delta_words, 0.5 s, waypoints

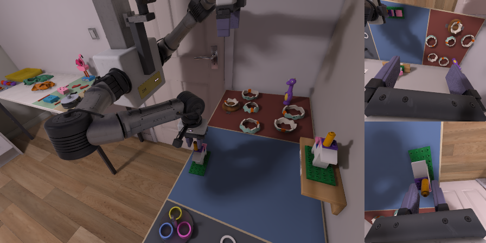R -20 473 463, 0 100 1, -94 0 35, 28. L 136 134 638, 0 100 0, 48 0 88, 94. Base. Camera 601, -9 62 78, 99 15 0

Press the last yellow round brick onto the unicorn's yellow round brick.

R left 15 up 54 near 8 open 40 L right 0 B500500500
